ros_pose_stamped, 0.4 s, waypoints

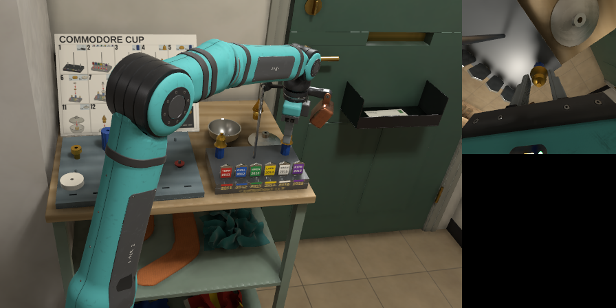R 658 -405 879, 0 0 -100, 98 -18 0, 34. Camera -502 -244 1590, 82 0 -57, 5 -100 8
pose: {position: {x: 0.6580, y: -0.4049, z: 0.8795}, orientation: {x: -0.768, y: -0.640, z: -0.001, w: 0.000}}
gripper: {position: 0.0337}

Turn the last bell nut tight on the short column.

pose: {position: {x: 0.6584, y: -0.4042, z: 0.8796}, orientation: {x: -0.871, y: -0.491, z: -0.001, w: 0.000}}
gripper: {position: 0.0197}
